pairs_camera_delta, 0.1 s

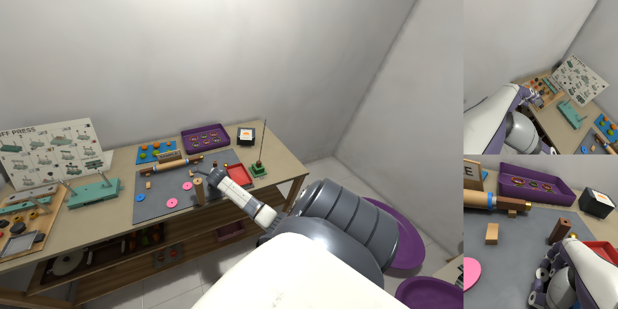R -114 151 898, -31 66 69, 19 -66 72, 10, tips 18 29 106, 18 64 108, 6 44 67, -10 40 60, -21 40 54. L -564 179 186, 17 -11 98, 98 -8 -18, 96, tips 15 12 123, 21 -106 124, 4 -106 125, -13 -107 122, -28 -104 102. Base. Head -49 42. Camera 724, 0 -74 -67

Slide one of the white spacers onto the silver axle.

R: position x=+3 y=-14 z=-13 grip=-10 thumb thumb_x=+0 thumb_y=+2 thumb_z=-1 index index_x=+1 index_y=-5 index_z=-2 middle middle_x=+0 middle_y=+0 middle_z=-1 ring ring_x=+0 ring_y=+1 ring_z=+0 little little_x=+0 little_y=+0 little_z=+0 | base forward=+0 left=+0 turn_left=+0.0
